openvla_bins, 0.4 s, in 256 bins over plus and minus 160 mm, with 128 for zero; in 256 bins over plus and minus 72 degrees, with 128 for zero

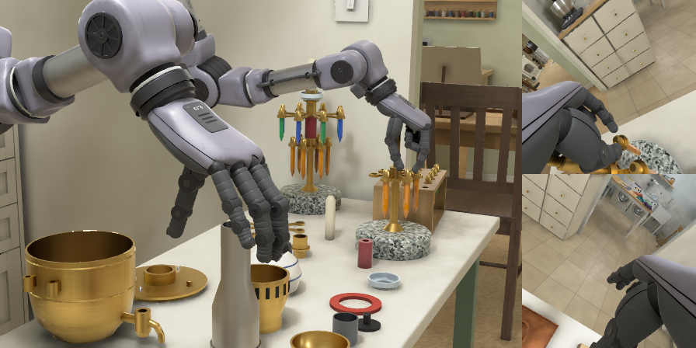R -35 61 804, -1 98 22, 88 11 -45, 96, tips 15 -12 123, 26 105 124, 5 106 125, -16 106 122, -40 102 103. L 286 -18 1567, -1 98 22, -96 -7 27, 7, tips 15 -31 124, 22 -61 125, 5 -44 63, -12 -43 56, -28 -40 51. Base. Camera 506, 1 -98 -22

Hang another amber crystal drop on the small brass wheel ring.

128 128 128 128 128 128 255 128 128 128 128 128 128 128 128 128 128 128 128 128 128 128 134 67 121 128 128 128 32 128 128 128 128 126 128 128 128 134 128 129 133 129 129 133 128 128 128
